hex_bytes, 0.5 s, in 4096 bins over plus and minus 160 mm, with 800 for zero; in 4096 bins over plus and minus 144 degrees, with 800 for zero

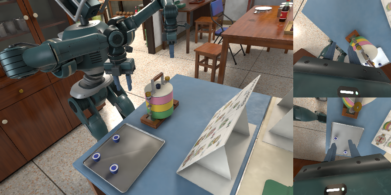R -136 396 655, 1 100 0, 98 -1 -21, 38. L 93 392 949, 0 100 -1, -4 -1 -100, 38. Base. Camera 667, -6 57 82, 99 11 0

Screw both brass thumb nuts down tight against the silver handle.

7FB801801800800800A6B82B77A830800800800A68800800800
